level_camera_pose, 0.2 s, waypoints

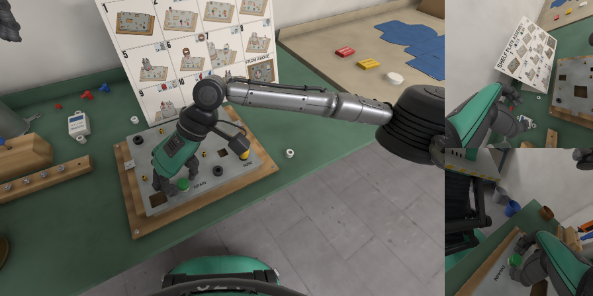R -91 399 183, 1 100 -1, -80 0 -60, 34, tips 14 22 125, 24 72 126, 6 71 125, -10 41 64, -22 40 57. L -338 133 286, -2 100 -2, -31 -3 -95, 35, tips 15 -22 125, 24 -72 126, 7 -72 126, -10 -41 66, -21 -39 60. Base. Head -2 47. Camera 470, 0 82 57, 100 -1 0
R477600296501600499420500440034t500500500i500500500m500500500r500500500l500500500 L416533322498600498469497405035t500500500i500500500m500500500r500500500l500500500 B500500500 E500500

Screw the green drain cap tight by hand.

R477600296501600499452500412034i501500500m500501500r500500501l500500501 L416533321498600498469498405035
